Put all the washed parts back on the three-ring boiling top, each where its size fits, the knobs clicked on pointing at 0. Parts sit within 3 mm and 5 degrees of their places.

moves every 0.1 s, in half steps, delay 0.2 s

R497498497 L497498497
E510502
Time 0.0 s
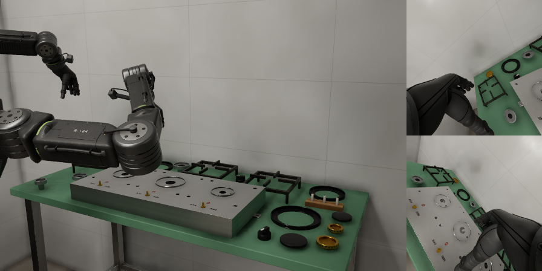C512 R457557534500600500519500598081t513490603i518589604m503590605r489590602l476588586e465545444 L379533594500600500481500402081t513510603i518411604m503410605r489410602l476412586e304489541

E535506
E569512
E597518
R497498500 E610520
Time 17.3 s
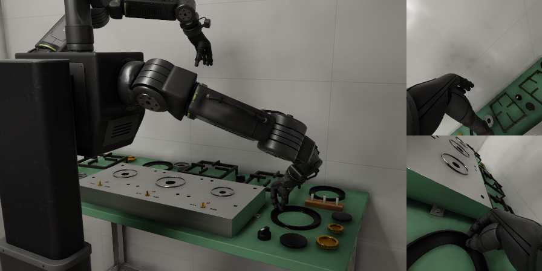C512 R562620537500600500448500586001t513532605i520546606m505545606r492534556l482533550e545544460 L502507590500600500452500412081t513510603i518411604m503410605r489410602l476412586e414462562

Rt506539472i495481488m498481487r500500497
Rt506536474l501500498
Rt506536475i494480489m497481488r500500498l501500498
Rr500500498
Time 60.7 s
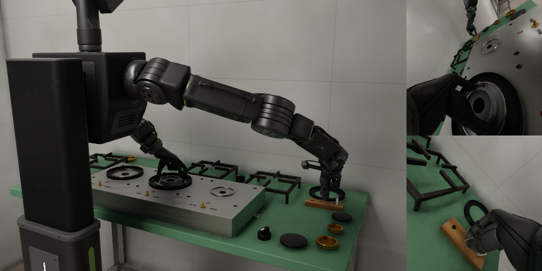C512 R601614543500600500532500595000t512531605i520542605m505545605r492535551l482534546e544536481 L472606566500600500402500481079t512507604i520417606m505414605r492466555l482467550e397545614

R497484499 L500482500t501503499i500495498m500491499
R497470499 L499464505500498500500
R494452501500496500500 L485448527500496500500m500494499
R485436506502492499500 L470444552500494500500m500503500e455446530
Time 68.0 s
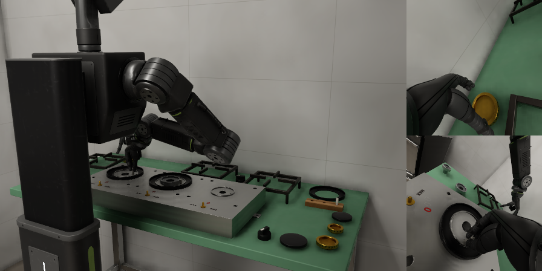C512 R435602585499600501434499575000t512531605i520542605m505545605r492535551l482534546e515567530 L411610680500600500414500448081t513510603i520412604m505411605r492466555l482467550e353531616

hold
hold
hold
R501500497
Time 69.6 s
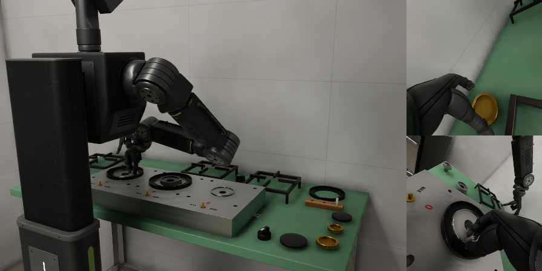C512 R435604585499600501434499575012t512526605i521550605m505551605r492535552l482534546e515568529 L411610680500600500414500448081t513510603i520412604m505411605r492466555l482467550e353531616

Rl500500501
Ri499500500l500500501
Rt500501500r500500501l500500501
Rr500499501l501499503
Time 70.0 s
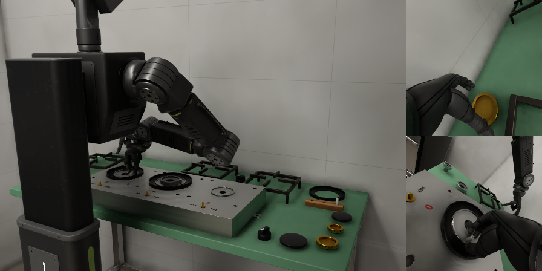C512 R435604585499600501434499575016t512525605i521553605m505553605r492535554l482534547e515568529 L411610680500600500414500448081t513510603i520412604m505411605r492466555l482467550e353531616

hold
R501490497l500500501 L501498502
R501472497l500500501 L500498509
R509458500l500499500 L502498512
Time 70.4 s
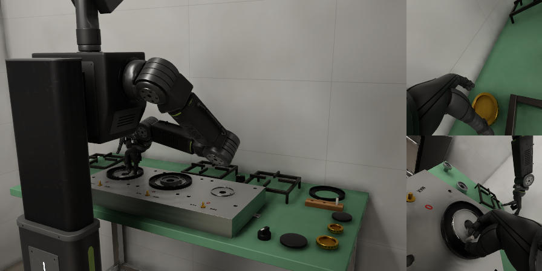C512 R435604585499600501434499575015t512526605i520553605m505553605r492534555l482533550e515568529 L411610680500600500414500448081t513510603i520412604m505411605r492466555l482467550e353531616

R524448502500502500500l500499500
R551450505500504500500
R584458510500506500500
R609466514500508500500l500501500 L501498497
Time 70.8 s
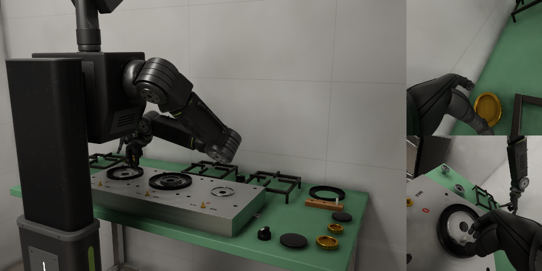C512 R437598586499600501434499575015t512526605i520553605m505553605r492534555l482532550e516566530 L412611682500600500414500448081t513510603i520412604m505411605r492466555l482467550e355532617

R627474517500508500500
R635478519500510500500e570442449
R638480520499510498500
R639480522499510498500
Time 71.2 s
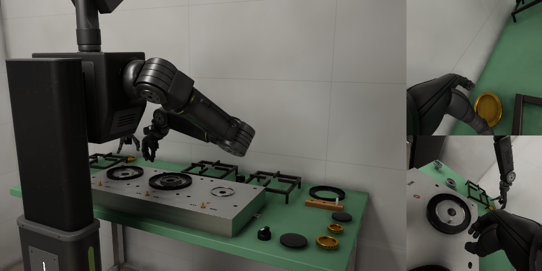C512 R453593589499600500437499578015t512526605i520553605m505553605r492534555l482533550e526560525 L412611682500600500414500448081t513510603i520412604m505411605r492466555l482467550e355533617

R639480522499510498500
R638480520500510500500
R638480520500510500500
R633482519500510500500
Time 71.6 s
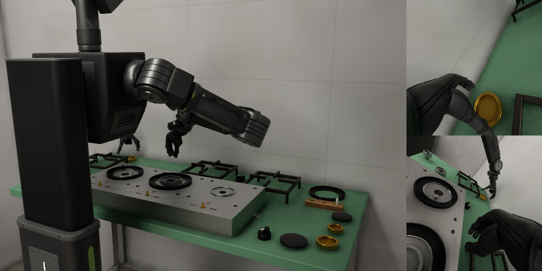C512 R475590593500600500442500581015t512526605i520553605m505553605r492534555l482533550e535551517 L412611682500600500414500448081t513510603i520412604m505411605r492466555l482467550e355533617

R621482518502508499500
R600486514502506499500
R575488510502506499500
R551492505
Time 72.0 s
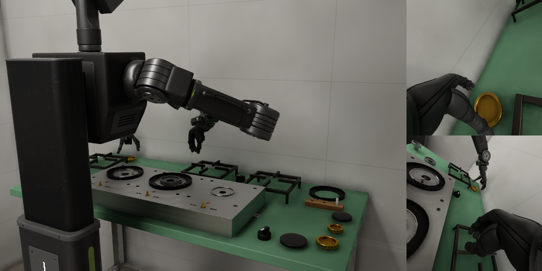C512 R496587597499600500446500584015t512526605i520553605m505553605r492534555l482533550e540545511 L412611682500600500414500448081t513510603i520412604m505411605r492466555l482467550e355533617

hold
hold
hold
hold
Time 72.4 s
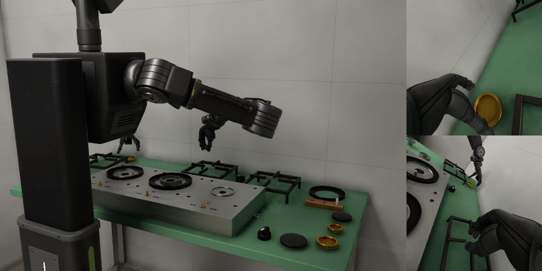C512 R504586598500600500448499585015t512526605i520553605m505553605r492534555l482533550e542542509 L412611682500600500414500448081t513510603i520412604m505411605r492466555l482467550e355533617

hold
L501510497
L501522497502498499500
L500536496
L498540497t500496501i500505501m500504500
L499540498t500494501i500509501m500507500
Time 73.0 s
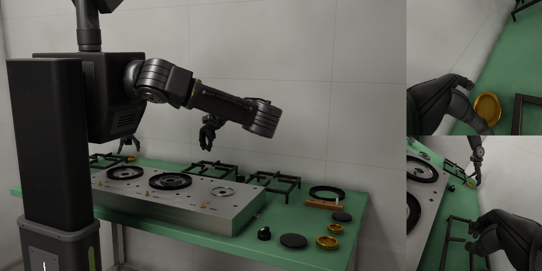C512 R504586598500600500448500585015t512526605i520553605m505553605r492534555l482533550e542542508 L412612682500600500414500448081t513510603i520412604m505411605r492466555l482467550e356534617

L499536498500500500500m500506501
L501524497i500506500m500506501
Li500505500m500506500
Li500501500m500505500
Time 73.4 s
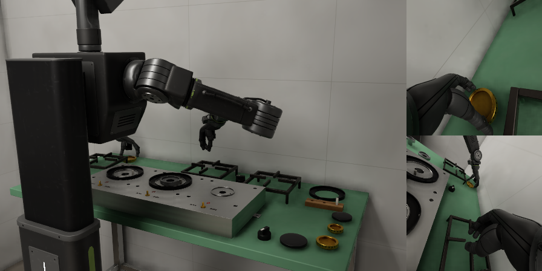C512 R504586598500600500448500585015t512526605i520553605m505553605r492534555l482533550e542542508 L412618683500600500415500448077t513506604i520419605m505416605r492466555l482467550e358538616

Lt500504499m500505500
Li500499500m500505500
Lt500498500i500502500m500501500
Lt500487502i500506501m500504500r500500499l500500499
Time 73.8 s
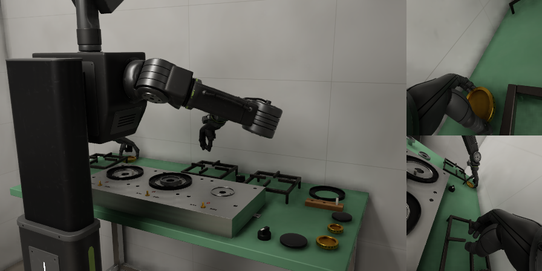C512 R504586598500600500448500585015t512526605i520553605m505553605r492534555l482533550e542542508 L412620682500600500415500448070t513504605i520422605m505422605r492466555l482467550e359540616

Lt500478502i500510500m500507499r500500497l500500498
Lt500474501i499512500m500511499l501500498
Li499512500l501500498
L501496497t501476500i499513500m500513499r500500498l501499498
